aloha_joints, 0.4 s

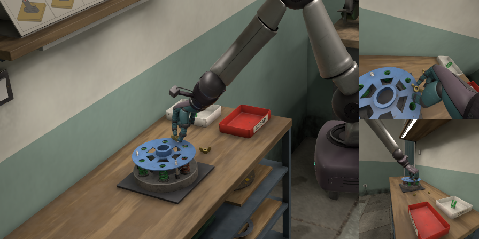R joints 0 26 4 112 103 -23 -51, 578 -18 950, 24 19 -95, 62 -78 0, 15, tips 16 24 125, 15 66 126, 7 44 74, -10 41 66, -21 39 59. Torso joints 676. Camera 80 1542 1815, 27 -85 -44, -96 -26 -8
[-0.002, 0.458, 0.069, 1.960, 1.804, -0.403, -0.893, 0.16, 0.016, 0.024, 0.125, 0.015, 0.066, 0.126, 0.007, 0.044, 0.074, -0.010, 0.041, 0.066, -0.021, 0.039, 0.059, 0.676]

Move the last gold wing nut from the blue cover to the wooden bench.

[-0.007, 0.463, 0.065, 1.961, 1.791, -0.400, -0.877, 0.04, 0.015, 0.032, 0.125, 0.016, 0.056, 0.126, 0.007, 0.044, 0.074, -0.010, 0.041, 0.066, -0.021, 0.039, 0.059, 0.676]
